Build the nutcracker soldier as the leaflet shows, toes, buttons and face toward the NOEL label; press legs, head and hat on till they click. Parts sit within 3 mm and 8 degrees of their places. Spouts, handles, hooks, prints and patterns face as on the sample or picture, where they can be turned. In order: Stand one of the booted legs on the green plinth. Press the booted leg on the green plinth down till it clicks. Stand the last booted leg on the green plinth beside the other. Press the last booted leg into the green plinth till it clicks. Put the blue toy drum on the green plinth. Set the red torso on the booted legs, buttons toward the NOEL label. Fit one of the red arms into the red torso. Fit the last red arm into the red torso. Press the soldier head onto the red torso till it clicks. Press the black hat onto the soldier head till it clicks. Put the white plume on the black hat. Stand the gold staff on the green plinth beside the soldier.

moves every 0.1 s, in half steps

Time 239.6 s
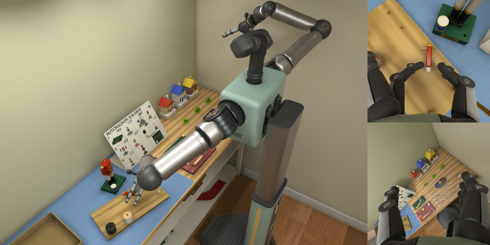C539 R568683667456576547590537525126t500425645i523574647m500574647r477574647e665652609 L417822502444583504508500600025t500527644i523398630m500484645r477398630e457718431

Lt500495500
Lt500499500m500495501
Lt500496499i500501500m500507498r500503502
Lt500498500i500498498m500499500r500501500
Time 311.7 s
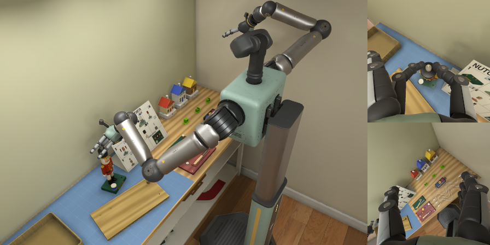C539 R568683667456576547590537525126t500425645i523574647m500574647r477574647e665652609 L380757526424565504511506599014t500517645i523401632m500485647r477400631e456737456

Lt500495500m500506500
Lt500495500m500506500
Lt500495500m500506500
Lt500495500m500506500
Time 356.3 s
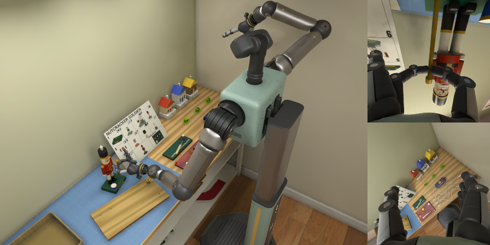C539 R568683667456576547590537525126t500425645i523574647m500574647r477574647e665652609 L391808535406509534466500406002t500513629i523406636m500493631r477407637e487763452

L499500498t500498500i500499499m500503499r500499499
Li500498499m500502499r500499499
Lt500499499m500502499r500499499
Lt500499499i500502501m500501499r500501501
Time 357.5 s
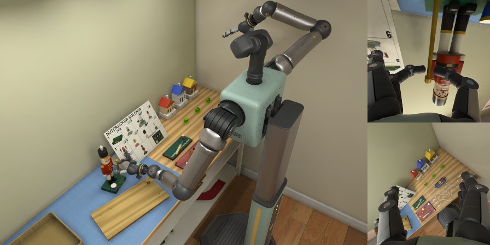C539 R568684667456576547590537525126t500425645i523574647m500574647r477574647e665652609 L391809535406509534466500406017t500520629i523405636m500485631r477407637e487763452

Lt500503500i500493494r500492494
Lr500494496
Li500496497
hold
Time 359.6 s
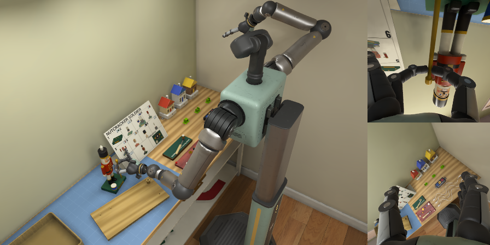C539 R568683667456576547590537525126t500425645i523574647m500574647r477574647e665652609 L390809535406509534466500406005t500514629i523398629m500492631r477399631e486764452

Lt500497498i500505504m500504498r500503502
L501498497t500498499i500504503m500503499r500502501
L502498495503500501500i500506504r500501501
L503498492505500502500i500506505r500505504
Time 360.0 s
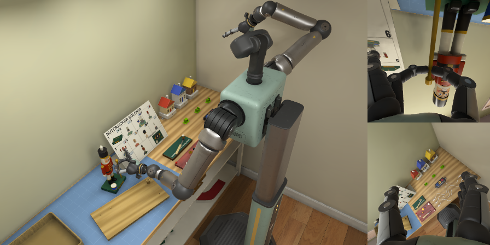C539 R568683667456576547590537524126t500425645i523574647m500574647r477574647e665652609 L390808535406509534466500406004t500514629i523403633m500492630r477403634e486764452

L504498490508500503500
L504498490i500503502r500502501
L504500494503500501500i500500499
Lr500501500
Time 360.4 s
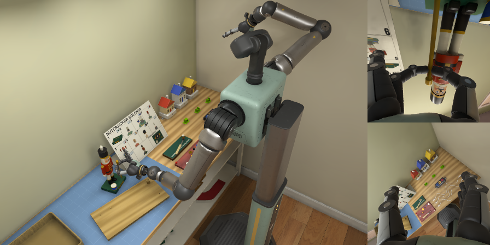C539 R568683667456576547590537525126t500425645i523574647m500574647r477574647e665652609 L391808534406506534466503406004t500514629i523409638m500492630r477407636e487764452

Li500501500r500503502
L499498498
hold
hold
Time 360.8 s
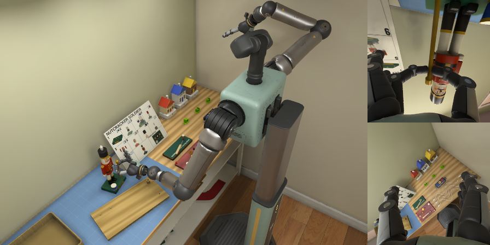C539 R568684667456576547590537524126t500425645i523574647m500574647r477574647e665652609 L391808534406506534466503406004t500514629i523409638m500492630r477409638e487764452

Li500499500
L500498496r500498499
Lt500499500i500498499m500502499r500497498
hold
Li500500499m500501500r500501500
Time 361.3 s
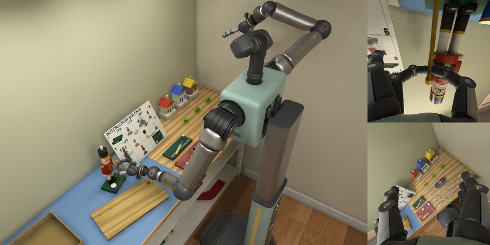C539 R568683667456576547590537525126t500425645i523574647m500574647r477574647e665652609 L391808533406506534466503406004t500514629i523407637m500492630r477407637e487764452

Lt500500499i500501500m500499500r500502501
Lt500501500
Lm500499500r500501501
Lt500502500m500499500
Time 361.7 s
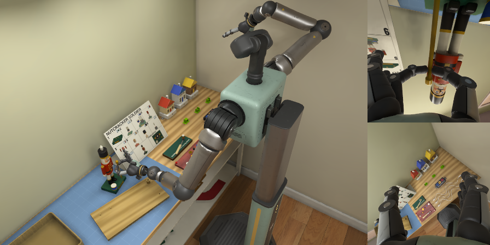C539 R568683667456576547590537525126t500425645i523574647m500574647r477574647e665652609 L391808533406506534466503406006t500515629i523408637m500491631r477409638e487764452

Lt500504500m500497500
Lt500507500i500496498m500491500r500496498
Lt500508500i500494496m500489500r500492494
Li500493495r500492493
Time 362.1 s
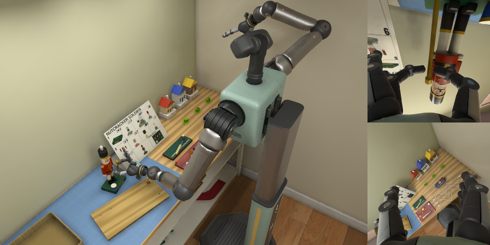C539 R568683667456576547590537525126t500425645i523574647m500574647r477574647e665652609 L391808533406506534466503406019t500521629i523405635m500484631r477405636e487764452

Lt500502500i500494495r500493494
Li500495496r500495496
hold
Lr500499499
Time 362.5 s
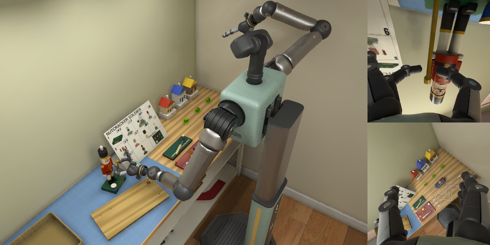C539 R568683667456576547590537525126t500425645i523574647m500574647r477574647e665652609 L391808533406506534466503406026t500523629i523398630m500479631r477398630e487764452

Li500499499
Lr500499499
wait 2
L515496494
L531490487
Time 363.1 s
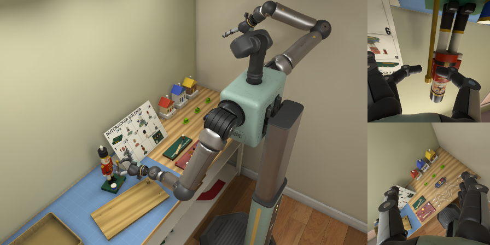C539 R568684667456576547590537524126t500425645i523574647m500574647r477574647e665652609 L393808533406507534466503406026t500523629i523398629m500479631r477397629e488764451

L548484480
L557478474
L566470471501500502500e514486451
L570462471
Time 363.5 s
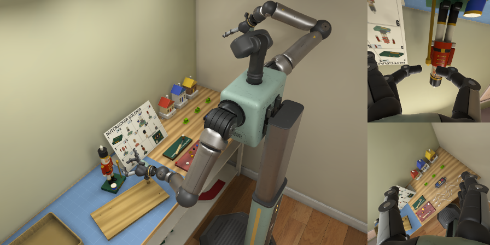C539 R568683667456576547590537525126t500425645i523574647m500574647r477574647e665652609 L406803527406506535466503406026t500523629i523398629m500479631r477397629e491762442

L567462472
L557466474
L540474481
L525484487
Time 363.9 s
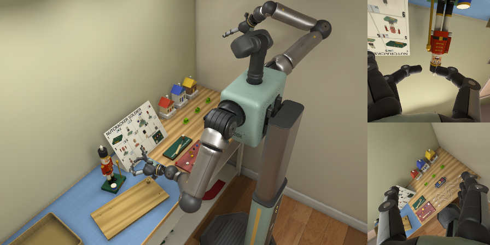C539 R568683667456576547590537525126t500425645i523574647m500574647r477574647e665652609 L416797523406506534466504406026t500523629i523398629m500479631r477397629e494759433

L514492492
hold
hold
hold
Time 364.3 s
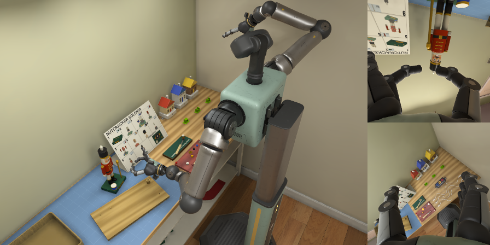C539 R568684667456576547590537524126t500425645i523574647m500574647r477574647e665652609 L418796522406506534466503406026t500523629i523398629m500479631r477397629e495759432

hold
hold
hold
hold
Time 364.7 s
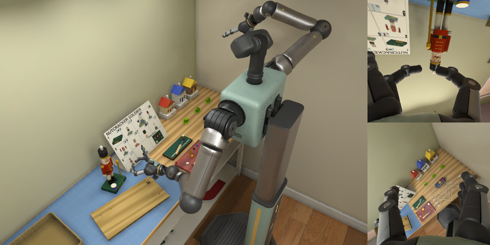C539 R568683667456576547590537525126t500425645i523574647m500574647r477574647e665652609 L418796522406506534466503406026t500523629i523398629m500479631r477397629e495759432

hold
hold
hold
hold
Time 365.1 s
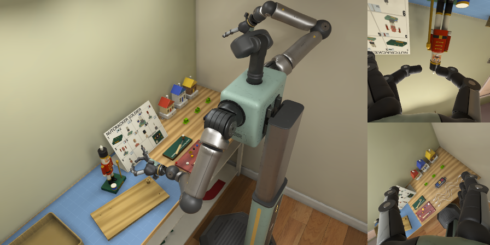C539 R568684667456576547590537524126t500425645i523574647m500574647r477574647e665652609 L418796522406506534466504406026t500523629i523398629m500479631r477397629e495759432

done
